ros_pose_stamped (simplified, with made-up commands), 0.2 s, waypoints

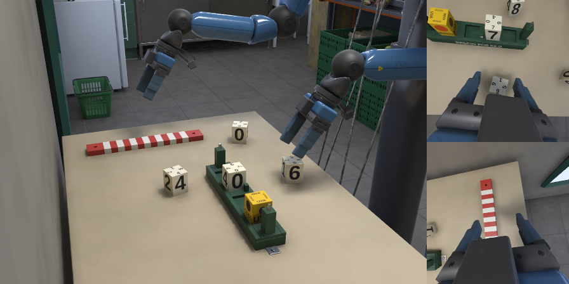R 653 -222 148, 53 6 -85, 4 -100 -5, 78. L 370 167 103, 54 -6 -84, -11 -99 0, 74. Base. Camera 868 1059 579, -28 -86 -42, -95 32 -1
right_pose: {position: {x: 0.6528, y: -0.2222, z: 0.1482}, orientation: {x: -0.961, y: -0.013, z: -0.274, w: 0.029}}
right_gripper: {position: 0.0783}
left_pose: {position: {x: 0.3703, y: 0.1671, z: 0.1032}, orientation: {x: 0.957, y: -0.052, z: 0.285, w: 0.014}}
left_gripper: {position: 0.0736}
base: {forward: 0.0000, left: 0.0000, turn_left: 0.000}

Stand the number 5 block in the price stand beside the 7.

right_pose: {position: {x: 0.6538, y: -0.2217, z: 0.1479}, orientation: {x: -0.962, y: -0.013, z: -0.273, w: 0.029}}
left_pose: {position: {x: 0.3624, y: 0.1588, z: 0.0943}, orientation: {x: 0.954, y: -0.095, z: 0.284, w: 0.027}}
base: {forward: 0.0002, left: 0.0002, turn_left: 0.000}
